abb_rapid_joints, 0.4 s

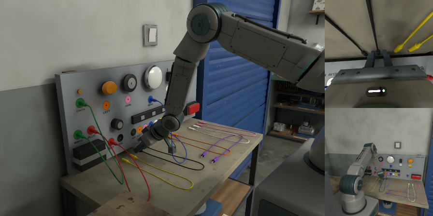R joints -11 61 -9 101 -20 -28 20, 709 76 16, 69 16 -71, -22 98 1, 23. Torso joints 566. Base. Camera 8 620 453, 69 -67 -29, -69 -72 0
MoveAbsJ [-11.4,60.5,-8.6,101.1,-19.9,-28.2,19.6], vmax, fine, tool0;
g_MoveTo 22.9;
Set_torso [566.0];
Set_base [0.0,0.0,0.0];

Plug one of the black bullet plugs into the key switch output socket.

MoveAbsJ [-11.4,60.5,-8.6,101.0,-20.0,-28.2,19.6], vmax, fine, tool0;
g_MoveTo 0.0;
Set_base [-0.1,0.0,0.0];
